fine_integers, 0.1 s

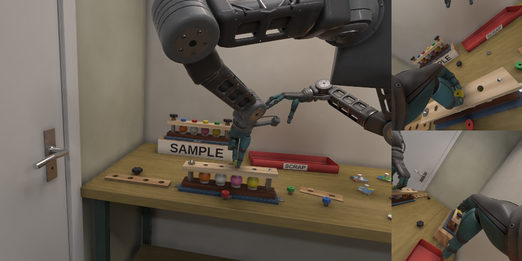R 355 -261 1097, 38 32 -87, 67 55 50, 96, tips 15 -12 123, 21 106 124, 4 106 125, -13 107 122. L 308 126 980, 4 4 -100, -65 76 0, 16, tips 16 -31 124, 23 -62 125, 6 -62 126, -11 -43 56. Base. Camera -126 874 1263, 63 -75 -22, -76 -65 6
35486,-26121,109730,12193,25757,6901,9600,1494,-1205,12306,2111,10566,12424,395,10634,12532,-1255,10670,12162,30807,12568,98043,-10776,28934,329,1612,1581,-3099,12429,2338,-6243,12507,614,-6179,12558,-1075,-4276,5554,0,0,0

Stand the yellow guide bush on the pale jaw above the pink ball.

35494,-26124,109734,12193,25756,6903,9600,1492,-1200,12307,2112,10562,12425,393,10631,12533,-1256,10666,12164,30789,12424,97781,-10696,28762,458,129,1756,-5132,11771,2218,-5228,12154,579,-5100,12083,-1078,-4279,5547,-9,-5,0
